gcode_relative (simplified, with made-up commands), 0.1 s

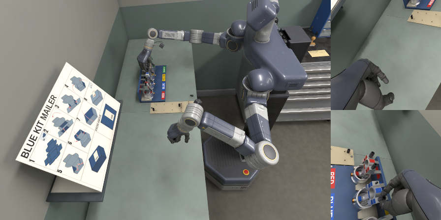R 646 -253 159, 0 0 -100, 64 77 0, 1, tips 11 35 125, 18 57 127, 7 45 72, -10 41 65, -21 40 57. L 419 372 241, -24 11 -96, -88 40 26, 12, tips 15 -27 124, 15 -65 125, 7 -43 74, -10 -40 66, -22 -39 60. Base. Camera 410 880 1074, 8 -64 -77, -100 -2 -9

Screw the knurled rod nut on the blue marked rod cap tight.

T1 G91 G1 X0.0 Y0.0 Z0.0 A0.0 B0.0 C0.0 S0.0
T1 M100 (thumb) 1.1 0.1 -0.1
T1 M100 (index) -1.1 0.5 0.1
T2 G91 G1 X0.0 Y0.0 Z0.0 A0.0 B0.0 C0.0 S11.7
